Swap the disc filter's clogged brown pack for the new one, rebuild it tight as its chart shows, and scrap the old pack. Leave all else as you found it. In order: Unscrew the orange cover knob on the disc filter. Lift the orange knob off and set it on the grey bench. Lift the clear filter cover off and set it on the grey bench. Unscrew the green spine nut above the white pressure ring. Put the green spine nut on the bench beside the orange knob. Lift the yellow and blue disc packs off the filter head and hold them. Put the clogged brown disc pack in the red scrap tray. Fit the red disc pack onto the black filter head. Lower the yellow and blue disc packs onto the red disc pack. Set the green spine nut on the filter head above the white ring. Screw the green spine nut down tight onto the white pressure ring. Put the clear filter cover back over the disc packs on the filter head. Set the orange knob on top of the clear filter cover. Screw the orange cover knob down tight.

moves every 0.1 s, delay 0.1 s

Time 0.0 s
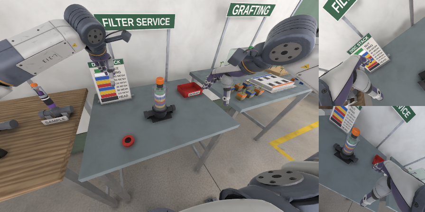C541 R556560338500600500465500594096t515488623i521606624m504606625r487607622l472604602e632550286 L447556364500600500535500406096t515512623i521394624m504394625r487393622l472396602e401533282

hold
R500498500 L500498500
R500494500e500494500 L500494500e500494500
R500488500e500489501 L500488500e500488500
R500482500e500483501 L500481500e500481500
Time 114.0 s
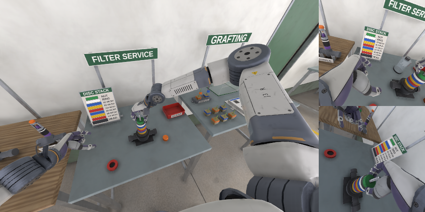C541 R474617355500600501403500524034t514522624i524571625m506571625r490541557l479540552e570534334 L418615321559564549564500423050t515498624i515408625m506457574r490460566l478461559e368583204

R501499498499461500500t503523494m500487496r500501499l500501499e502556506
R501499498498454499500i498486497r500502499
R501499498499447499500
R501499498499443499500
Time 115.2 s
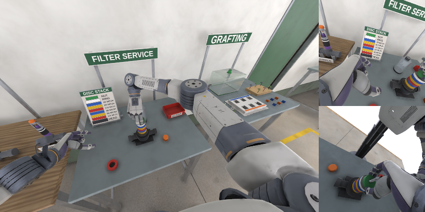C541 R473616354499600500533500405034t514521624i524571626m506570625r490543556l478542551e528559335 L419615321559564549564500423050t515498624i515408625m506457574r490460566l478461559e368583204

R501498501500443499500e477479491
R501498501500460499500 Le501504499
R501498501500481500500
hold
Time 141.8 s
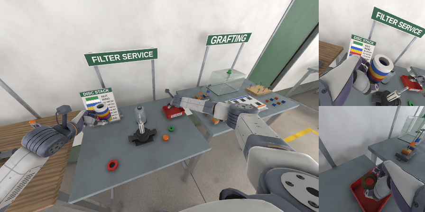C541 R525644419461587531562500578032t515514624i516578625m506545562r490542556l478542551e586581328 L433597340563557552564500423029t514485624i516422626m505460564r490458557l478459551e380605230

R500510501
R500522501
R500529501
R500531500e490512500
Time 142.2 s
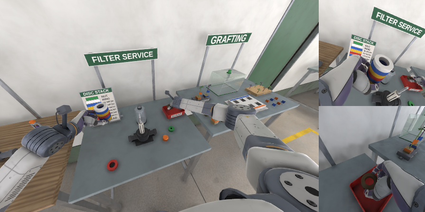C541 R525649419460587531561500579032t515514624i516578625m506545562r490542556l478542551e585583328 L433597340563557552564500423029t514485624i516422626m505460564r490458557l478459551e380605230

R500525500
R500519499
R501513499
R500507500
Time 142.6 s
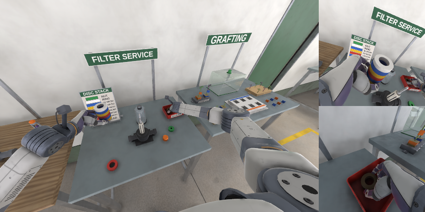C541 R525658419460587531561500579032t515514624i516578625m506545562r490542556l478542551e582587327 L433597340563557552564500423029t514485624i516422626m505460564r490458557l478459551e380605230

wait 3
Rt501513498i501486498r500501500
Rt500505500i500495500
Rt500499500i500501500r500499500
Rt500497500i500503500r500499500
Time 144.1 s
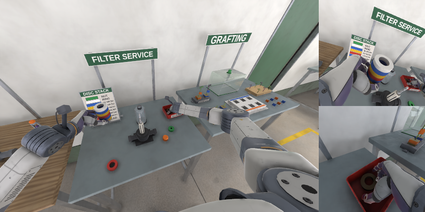C541 R525656419460587531561500579050t515503624i515593625m506544573r490540565l478539558e582587327 L433597340563557552564500423029t514485624i516422626m505460564r490458557l478459551e380605230

R499455498t501520500i501480501m500500497r500500497e515478502
R495455489500498501500t500495500i500503500m500500502r500500502l500500502e518478500
R489466477501496501500r500500502l500500502e519483497
R482481462501493501500
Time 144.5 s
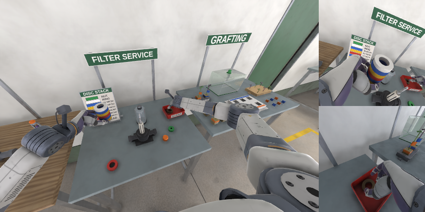C541 R524642416459586530560500580034t515514625i515582626m506543572r490540564l479539558e587581328 L433597340563557552564500423029t514485624i516422626m505460564r490458557l478459551e380605230

R477489452501490502500r500500501l500500501
R473495445501489503500
R473495443501489503500
R472495443501489503500
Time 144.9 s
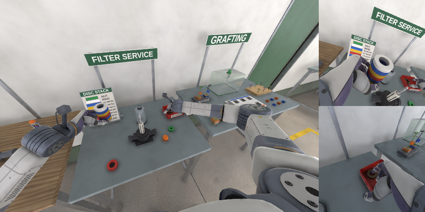C541 R515638398454585527550500587047t515504625i515589626m506544574r490540566l479539560e595579324 L433597340563557552564500423029t514485624i516422626m505460564r490458557l478459551e380605230

R472494444501489502500e509500494
R472495444501488502500e505501496
R472495444501489503500e504502497
R473496444500489503500
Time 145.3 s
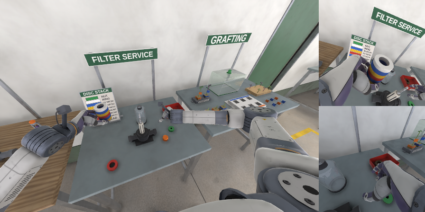C541 R504636377448583521537500593047t515504625i515589626m506544574r490540566l479539560e599580322 L433597340563557552564500423029t514485624i516422626m505460564r490458557l478459551e380605230

R472495444500489503500
R472495444500489503500
R472495444501489503500
R471496445501488503500e487511503
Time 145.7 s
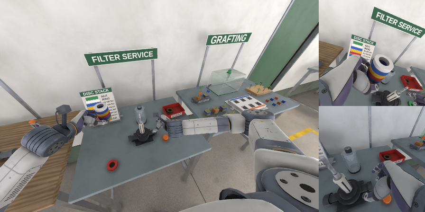C541 R494633355442581514523500597047t515504625i515589626m506544574r490540566l479539560e598583321 L433596340563557552564500423029t514485624i516422626m505460564r490458557l478459551e380605230

R468499447500488503500e481513505
R464503450500489503500e474517507
R460508453500489503500e467523506
R456513458500489502500e462526506
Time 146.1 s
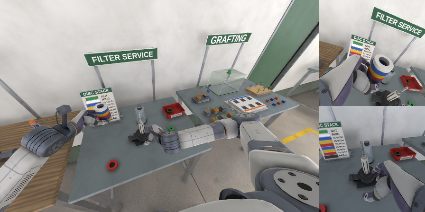C541 R481634334438578506509500600047t515504625i515589626m506544574r490540566l479539560e592589322 L433597340563557552564500423029t514485624i516422626m505460564r490458557l478459551e380605230

R453517464500489502500e459526504
R450521468500489503500e456526501
R449523471500490503500e456524499
R451524473499490503500e457522497
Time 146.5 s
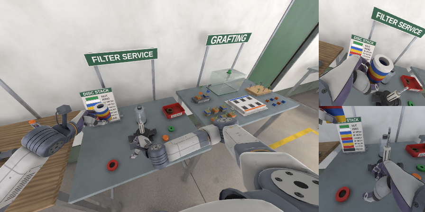C541 R463640320435576497495500600047t515504625i515589626m506544574r490540566l479539560e576598324 L433597340563557552564500423029t514485624i516422626m505460564r490458557l478459551e380605230

R455521475499491502500e461518496
R466516481500493502500e470514495
R477510487500496501500e480509496
R489505494500498501500
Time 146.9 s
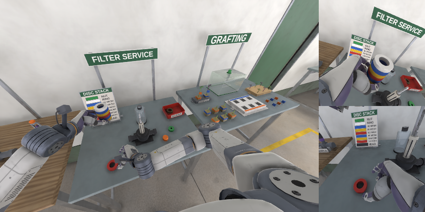C541 R448647311434574489484500599047t515504625i515589626m506544574r490540566l479539560e561606322 L433597340563557552564500423029t514485624i516422626m505460564r490458557l478459551e380605230

hold
R499501500
hold
hold
hold
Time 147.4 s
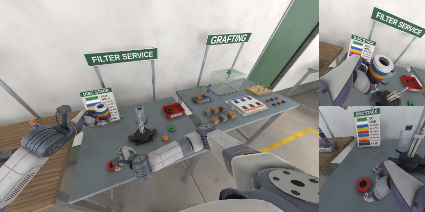C541 R446649310434574488483500599047t515504625i515589626m506544574r490540566l479539560e559607321 L433597340563557552564500423029t514485624i516422626m505460564r490458557l478459551e380605230

R496504499
R490510498
R482520496
R478525496e478511491
R481524497e481510492
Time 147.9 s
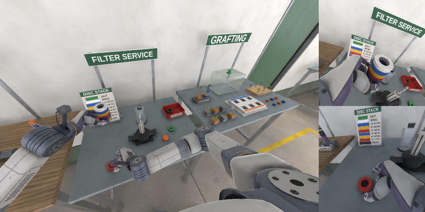C541 R441653309434574488483500599047t515504625i515589626m506544574r490540566l479539560e553610319 L433597340563557552564500423029t514485624i516422626m505460564r490458557l478459551e380605230

R488518498e488506495
R496510499e495504497
R499504500e499502499
hold
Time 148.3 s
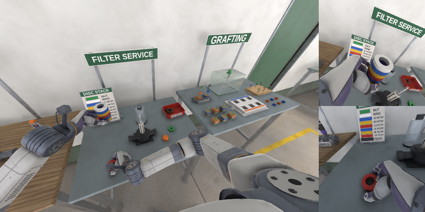C541 R437659309434574488483500599048t515504625i515589626m506544574r490540566l479539560e550612317 L433597340563557552564500423029t514485624i516422626m505460564r490458557l478459551e380605230

R500501500t500504500i500497500
Rt500510500i500490500m500500497r500500497l500500498
Rt500517500i501484500l501500497
Rt500513499i501487499m500500497
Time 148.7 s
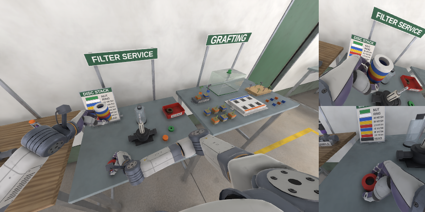C541 R437659309434574488483500599040t516509625i516584626m506544573r490540565l479539559e550612317 L433596340563557552564500423029t514485624i516422626m505460564r490458557l478459551e380605230

Rt499504500i500497500m500500497r500500497l501501497
Rt498501499i499499499m500500497
Rt498504499i499496499m500500497r500500497
Rt499510499i500489499m500500497r499501498l500501498
Rt500517498i501483498m500500497r499501498
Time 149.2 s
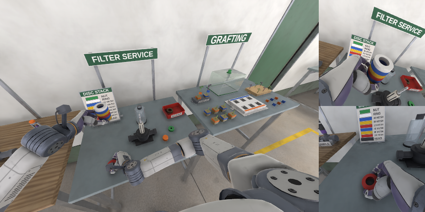C541 R437659309434574488483500599034t516513624i515580625m506544568r491540561l479540555e550612317 L433596340563557552564500423029t514485624i516422626m505460564r490458557l478459551e380605230

Rm500500497r500501498l500500498
R500499500t500519497i501482497m500500497r500501498l500500498
R500494500i501481497m500501498r500501498
R501483501m500501498r500501498l500501498
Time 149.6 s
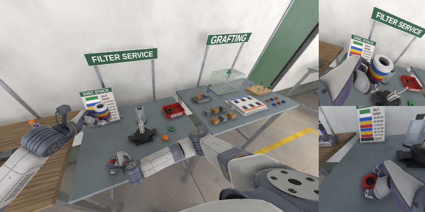C541 R437659309434574488483500599032t515515624i515579625m506544564r490542558l479541553e550612317 L433596340563557552564500423029t514485624i516422626m505460564r490458557l478459551e380605230

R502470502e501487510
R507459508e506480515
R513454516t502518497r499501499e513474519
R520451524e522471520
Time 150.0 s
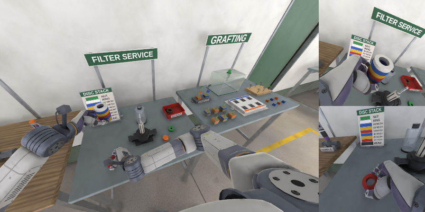C541 R439646312434574488483500599032t515515624i514579625m506545563r490542556l478541551e553606322 L433597340563557552564500423029t514485624i516422626m505460564r490458557l478459551e380605230

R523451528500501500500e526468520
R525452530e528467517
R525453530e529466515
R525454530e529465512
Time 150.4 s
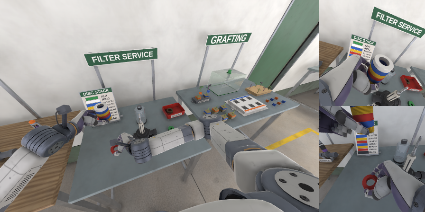C541 R447630321434574489484500599020t516523623i515569624m506545563r490543556l478541551e560597328 L433597340563557552564500423029t514485624i516422626m505460564r490458557l478459551e380605230

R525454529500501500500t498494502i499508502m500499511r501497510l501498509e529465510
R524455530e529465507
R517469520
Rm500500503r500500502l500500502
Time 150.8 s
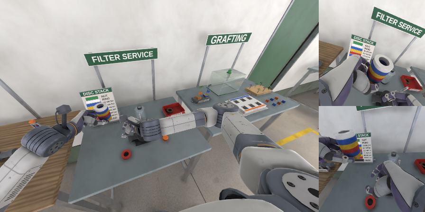C541 R456612332434574490485500599018t515524624i515571625m506543572r491540565l479539559e572583332 L433597340563557552564500423029t514485624i516422626m505460564r490458557l478459551e380605230

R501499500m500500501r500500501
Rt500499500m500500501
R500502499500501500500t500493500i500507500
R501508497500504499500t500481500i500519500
